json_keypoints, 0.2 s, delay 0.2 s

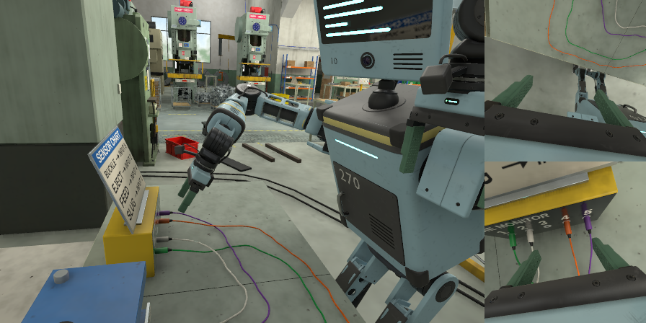R 588 -186 982, 50 -3 -87, -7 -100 0, 92. L 273 335 1240, 0 0 -100, 0 -100 0, 110. Base. Camera 649 602 1374, -28 -91 -32, -96 28 5
{"right": {"points": [527.9, -182.3, 1086.1, 591.6, -130.1, 982.4, 583.9, -241.8, 981.9]}, "left": {"points": [273.0, 335.1, 1359.7, 272.9, 270.0, 1239.7, 272.9, 400.0, 1239.6]}, "base": [0.0, 0.0, 0.000]}

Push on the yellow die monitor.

{"right": {"points": [498.4, -175.1, 1109.5, 562.5, -113.9, 1005.6, 553.6, -243.6, 1005.2]}, "left": {"points": [272.9, 335.0, 1360.6, 272.9, 270.0, 1240.6, 272.9, 400.0, 1240.6]}, "base": [0.2, 0.0, 0.000]}
